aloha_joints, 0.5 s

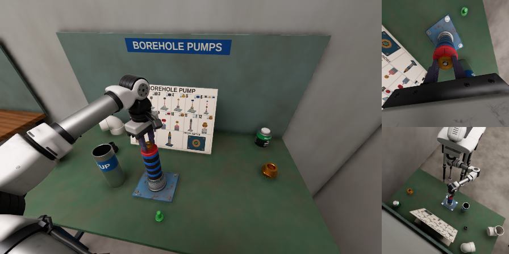R joints -82 104 75 106 72 100 85, 649 205 268, 0 0 -100, -92 39 0, 32. Torso joints 687. Base. Head 5 36. Camera 257 8 647, 80 7 -59, 9 -100 0
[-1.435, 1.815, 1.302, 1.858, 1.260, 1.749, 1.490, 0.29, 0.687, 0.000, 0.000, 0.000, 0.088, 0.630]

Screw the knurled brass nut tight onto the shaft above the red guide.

[-1.438, 1.820, 1.306, 1.859, 1.261, 1.743, 2.563, 0.21, 0.687, 0.000, 0.000, 0.000, 0.088, 0.630]
